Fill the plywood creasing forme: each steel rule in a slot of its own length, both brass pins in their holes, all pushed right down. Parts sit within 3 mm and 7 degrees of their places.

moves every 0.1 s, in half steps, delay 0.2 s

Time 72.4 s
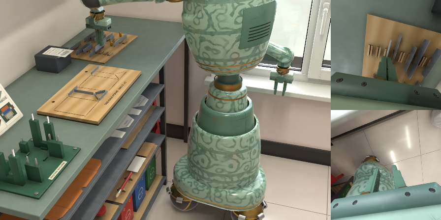C531 R645776742500600500592500460030e582685754 L422697727500600500407500538001e431619660

hold
L502488484
L503474460
L504470430
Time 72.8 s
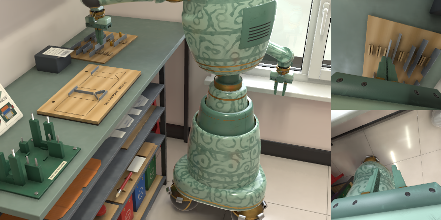C531 R645776742500600500592500460030e582685754 L422697727500600499408500538001e431619659

L506476408502498500500
L506484396
L506488394500498500500
L506492394
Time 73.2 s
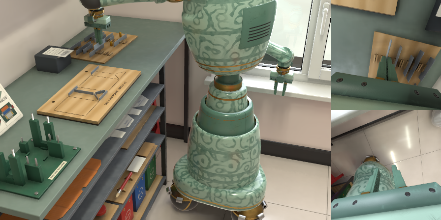C531 R644776742500600500592500460030e582685754 L423692712500600501407500537001e434616640

L505494392500498500500
L505496392
L507496392500498498500
L506498394e564496416
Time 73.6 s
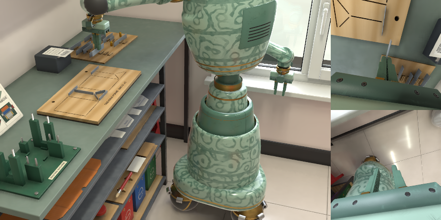C531 R644776742500600500592500460030e582685754 L425690690500600501407499536001e444615620

L505498392e572502422
L506500394500498500500
L508500394
L506500394
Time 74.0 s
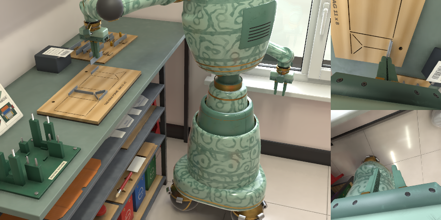C531 R645776742500600500592500460030e582686754 L426690667500600502407500536001e460614603

L506500394500498500500e581500450
L506502394e581504456
L506502394500498500500e577504464
L507504392e571504472
